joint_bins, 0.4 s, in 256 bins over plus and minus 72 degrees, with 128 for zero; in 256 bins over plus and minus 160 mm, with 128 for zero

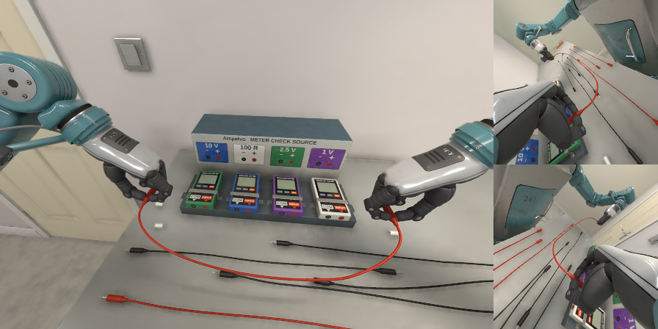R joints 94 64 -59 118 118 -81 -33, 408 -205 159, 0 0 -100, 0 100 0, 0, tips 18 36 105, 19 56 108, 7 45 63. L joints 76 55 -35 118 111 -94 -28, 408 206 159, 0 1 -100, 0 100 1, 0, tips 18 -36 105, 19 -56 108, 7 -45 63. Torso joints 217. Base. Head 6 38. Camera 193 9 424, 79 8 -61, 10 -100 0

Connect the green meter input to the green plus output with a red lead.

127 116 125 120 121 130 129 1 128 128 128 128 128 128 128 128 128 124 125 125 129 122 132 127 0 128 128 128 128 128 128 128 128 128 128 128 128 128 128 128
